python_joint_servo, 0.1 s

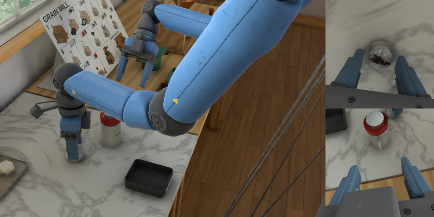R joints -2 27 62 44 -99 -101, 551 -49 139, -19 68 -70, 97 26 0, 70. L joints -3 19 66 0 -85 -139, 549 192 35, 0 0 -100, 62 -79 0, 54. Torso joints 746. Base. Camera -93 748 783, 44 -68 -59, -81 -59 7
right.servo_j([-0.028, 0.465, 1.081, 0.772, -1.720, -1.756])
right.gripper.move(0.070)
left.servo_j([-0.053, 0.339, 1.154, -0.003, -1.490, -2.421])
left.gripper.move(0.054)
torso.move(0.746)
base.move(0.000, 0.000, 0.000)

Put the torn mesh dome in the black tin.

left.servo_j([-0.053, 0.345, 1.111, -0.003, -1.452, -2.420])
